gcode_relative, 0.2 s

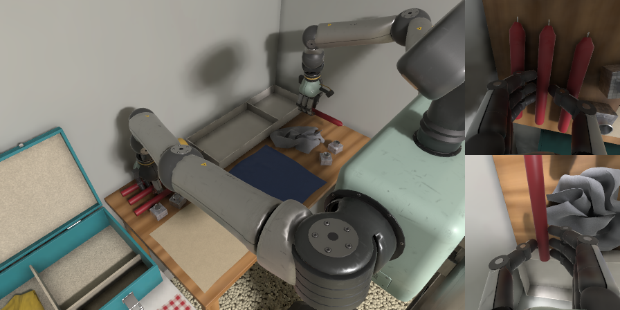R 565 -478 95, -1 -16 -99, 1 99 -16, 18, tips 0 -17 144, 23 17 146, 0 18 146, -23 19 146. L 741 179 21, 16 0 -99, -99 1 -16, 18, tips 0 18 144, 23 -18 146, 0 -18 146, -23 -18 146. Base. Camera -5 495 886, 53 -50 -69, -70 -71 -3

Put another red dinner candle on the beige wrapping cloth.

T1 G91 G1 X0.0 Y0.0 Z0.0 A0.0 B0.0 C0.0 S2.7
T2 G91 G1 X-2.0 Y-0.6 Z7.7 A-0.4 B-0.4 C0.0 S3.3
